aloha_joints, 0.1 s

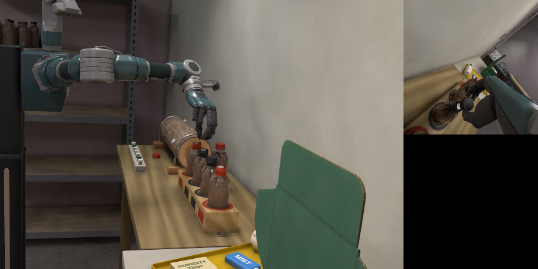R joints 114 65 -114 94 -126 100 -86, 543 -473 217, -6 -20 -98, 31 -93 18, 27, tips 15 25 124, 24 68 125, 6 66 125, -10 43 56, -22 42 51. Torso joints 733. Base. Camera 201 -1799 489, 24 95 -20, 97 -23 7
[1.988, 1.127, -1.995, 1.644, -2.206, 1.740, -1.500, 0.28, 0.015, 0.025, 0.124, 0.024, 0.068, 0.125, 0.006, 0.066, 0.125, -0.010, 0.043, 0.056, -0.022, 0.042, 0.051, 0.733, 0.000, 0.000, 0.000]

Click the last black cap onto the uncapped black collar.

[1.980, 1.123, -1.996, 1.639, -2.201, 1.741, -1.495, 0.13, 0.017, 0.041, 0.120, 0.023, 0.060, 0.124, 0.006, 0.059, 0.123, -0.010, 0.043, 0.056, -0.021, 0.041, 0.052, 0.733, 0.000, 0.000, 0.000]
